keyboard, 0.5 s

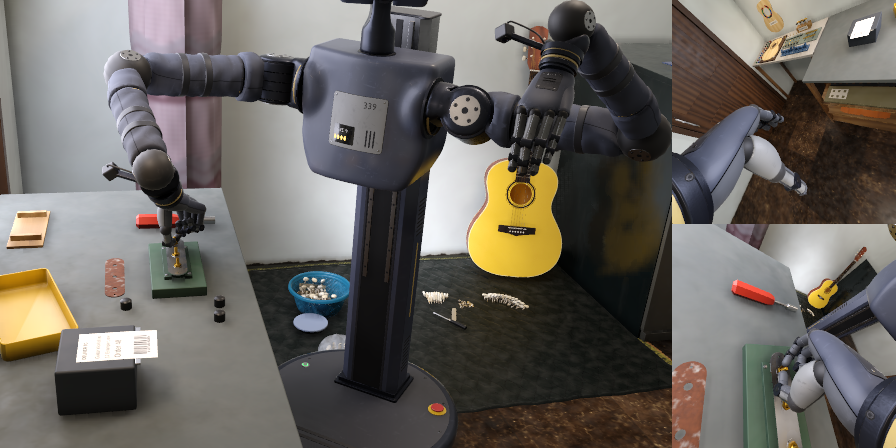R -276 701 1459, 0 100 0, 31 0 95, 1, tips 17 34 106, 19 57 108, 6 44 70, -10 40 63, -21 39 56. L 326 394 1216, 0 100 0, 45 0 89, 96, tips 15 12 123, 21 -106 124, 4 -106 125, -13 -107 122, -28 -104 102. Camera 740, 2 40 92, 100 -6 0

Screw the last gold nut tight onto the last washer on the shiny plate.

R> d1 s2 e60 x1 thumb 0 2 -1 index 0 -2 -1 middle 0 0 -3 ring 0 0 -3 little -1 1 -3
